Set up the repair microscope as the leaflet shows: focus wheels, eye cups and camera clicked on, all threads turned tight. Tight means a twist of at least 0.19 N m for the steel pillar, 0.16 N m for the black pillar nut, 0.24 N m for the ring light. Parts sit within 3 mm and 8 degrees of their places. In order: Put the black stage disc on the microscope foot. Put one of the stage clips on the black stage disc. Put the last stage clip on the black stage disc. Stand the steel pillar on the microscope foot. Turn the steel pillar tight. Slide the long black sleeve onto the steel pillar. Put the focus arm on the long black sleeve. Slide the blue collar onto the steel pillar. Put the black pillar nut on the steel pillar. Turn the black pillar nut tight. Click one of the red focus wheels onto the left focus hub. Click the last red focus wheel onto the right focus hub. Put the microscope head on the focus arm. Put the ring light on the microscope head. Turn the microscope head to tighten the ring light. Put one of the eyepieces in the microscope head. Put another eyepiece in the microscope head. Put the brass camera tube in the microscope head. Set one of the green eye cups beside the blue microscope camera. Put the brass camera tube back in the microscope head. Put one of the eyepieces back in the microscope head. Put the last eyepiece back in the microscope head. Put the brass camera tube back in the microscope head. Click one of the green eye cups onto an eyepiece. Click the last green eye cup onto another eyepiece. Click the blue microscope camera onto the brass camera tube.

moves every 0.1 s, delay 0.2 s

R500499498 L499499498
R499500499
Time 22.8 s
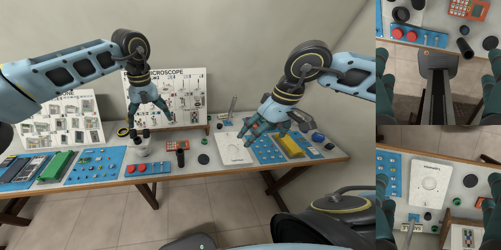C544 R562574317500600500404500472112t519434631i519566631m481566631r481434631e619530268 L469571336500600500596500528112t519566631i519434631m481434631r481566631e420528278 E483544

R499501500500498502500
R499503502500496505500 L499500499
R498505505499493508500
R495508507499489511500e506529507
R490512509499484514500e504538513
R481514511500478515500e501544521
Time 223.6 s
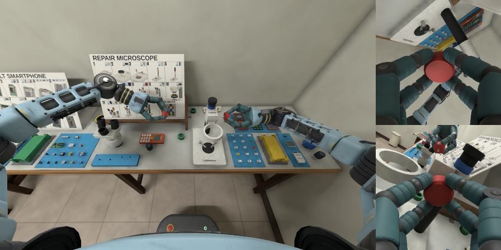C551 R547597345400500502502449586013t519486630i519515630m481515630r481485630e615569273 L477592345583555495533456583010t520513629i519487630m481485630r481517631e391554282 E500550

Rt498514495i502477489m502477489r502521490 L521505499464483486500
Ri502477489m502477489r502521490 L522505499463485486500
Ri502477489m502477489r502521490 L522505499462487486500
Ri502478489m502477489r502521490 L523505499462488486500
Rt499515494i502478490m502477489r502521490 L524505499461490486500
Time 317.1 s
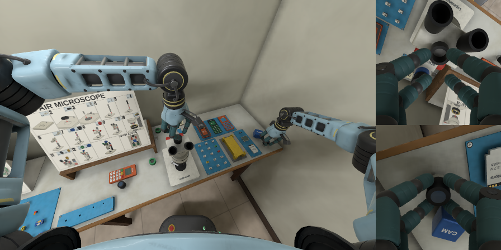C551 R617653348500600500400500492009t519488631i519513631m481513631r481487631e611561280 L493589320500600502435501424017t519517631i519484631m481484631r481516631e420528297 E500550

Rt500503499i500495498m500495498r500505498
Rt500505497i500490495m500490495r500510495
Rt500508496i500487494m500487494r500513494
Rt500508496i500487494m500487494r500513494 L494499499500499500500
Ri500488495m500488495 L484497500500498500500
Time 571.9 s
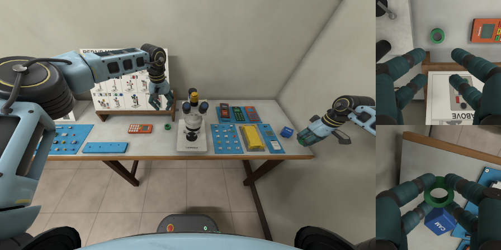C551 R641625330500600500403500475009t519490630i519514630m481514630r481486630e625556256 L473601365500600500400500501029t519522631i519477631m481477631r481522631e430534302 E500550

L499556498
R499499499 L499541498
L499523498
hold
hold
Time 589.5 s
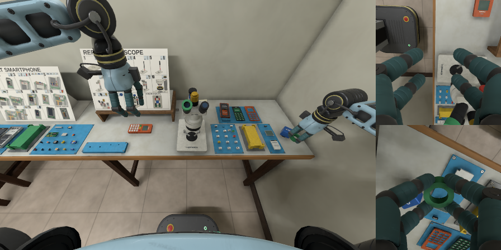C550 R623614330505600508410508456009t519489630i519514630m481514630r481486630e627553250 L460564325500600500499500600034t519525631i519475631m481475631r481525631e399519279 E500550

R441468495506482496500m501482492
R440468495506481496500
R440468495506481495500
R441468495506481495500e495495522
R441468495505481495500e493494526
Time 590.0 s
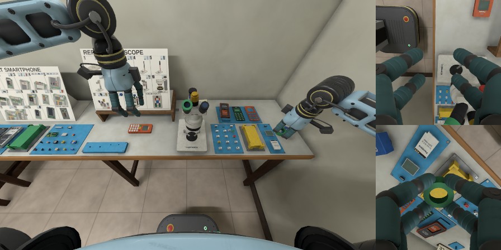C550 R597600329509598519427520434009t519489630i519514630m481514630r481486630e627552250 L460564325500600500499500600034t519525631i519475631m481475631r481525631e399519280 E500550

R441468495505482496500e490493530 Le500498500
R441468495506482496500e487494533
R441468496506482496500e483491537
R442468495506481496500e479490539
R442468495506481495500e475488541
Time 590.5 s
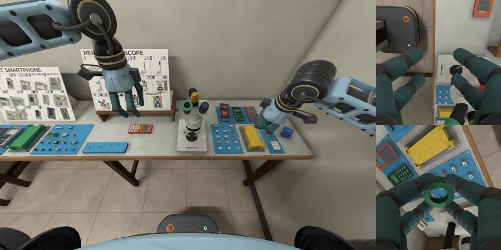C550 R571587327510595531450531419009t519489630i519514630m481514630r481486630e624549261 L460565325500600500499500600034t519525631i519475631m481475631r481525631e399519279 E500550

R442469495506481495500e471486541
R442469495506482496500
R442469495506482496500
R442468495506482496500
R443469495506482496500e460470527
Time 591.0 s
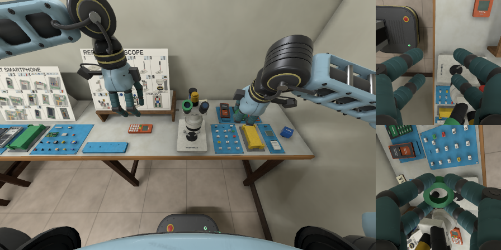C550 R545572326507591541477542412009t519489630i519514630m481514630r481486630e613544279 L460564325500600500499500600034t519525631i519475631m481475631r481525631e399519279 E500550

R447473496506483496500e463469520
R454479498505485497500
R465489502504488498500
R476498505503492499500
R488507507502495499500t499510496i501480490m501482492r501520490
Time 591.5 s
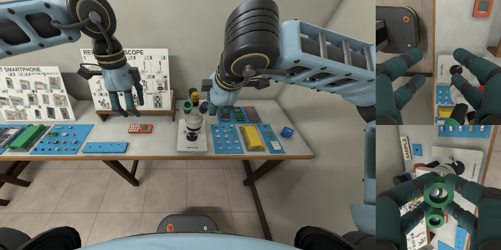C550 R522561326501587550502550413009t519489630i519514630m481514630r481486630e596532291 L460564325500600500499500600034t519525631i519475631m481475631r481525631e399519279 E500550

R495511507
R499511506
R500508504
R501504502
hold
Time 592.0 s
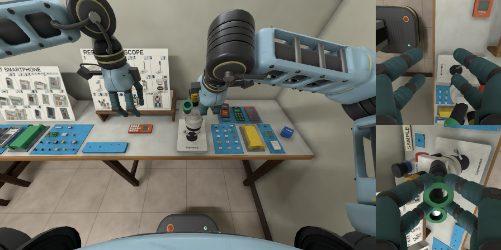C551 R517564329500586551509551415009t519489630i519514630m481514630r481486630e591532294 L460564325500600500499500600034t519525631i519475631m481475631r481525631e399519279 E500550

hold
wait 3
R502500499
Ri501480490m501482492r501520490
Ri501480490m501482492r501520490
Ri501480490m501482492r501520490
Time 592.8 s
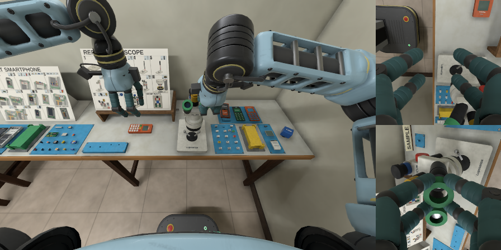C550 R517565330499586552508551415009t519489630i519514630m481514630r481486630e592533294 L460564325500600500499500600034t519525631i519475631m481475631r481525631e399519279 E500550

Ri501480490m501482492r501520490
Ri501480490m501482492r501520490
Ri501480490m501482492r501520490
R501501499500500501500i501480490m501482492r501520490
R501503501i501480490m501482492r501520490
R501506503i501480490m501482492r501520490
R501508504i501480490m501482492r501520490
R501508503i501480490m501482492r501520490
R501506502i501480490m501482492r501520490
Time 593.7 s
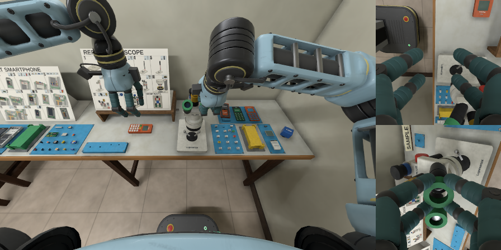C550 R518566330499586551508551415009t519489630i519514630m481514630r481486630e593534294 L460564325500600500499500600034t519525631i519475631m481475631r481525631e399519279 E500550

Ri501480490m501482492r501520490
Ri501480490m501482492r501520490
Ri501480490m501482492r501520490
Ri501480490m502482492r501520490
Ri501480490m502482492r501520490
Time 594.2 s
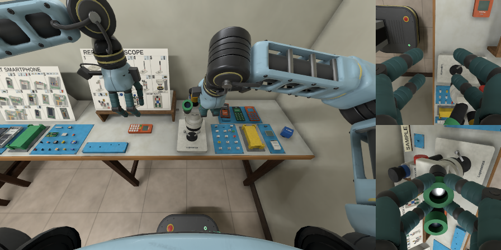C550 R518568331499586552508551415009t519489630i519514630m481514630r481486630e593535294 L460564324500600500499500600034t519525631i519475631m481475631r481525631e399519279 E500550

Ri501480490m502482492r502520490
R500500500i502480490m502482492r502520490
R500501500i502480490m502482492r502520490
R500503501i502480490m502482492r502520490
R501505502i502480490m502482492r502520490
R501506503i502480490m502482492r502520490
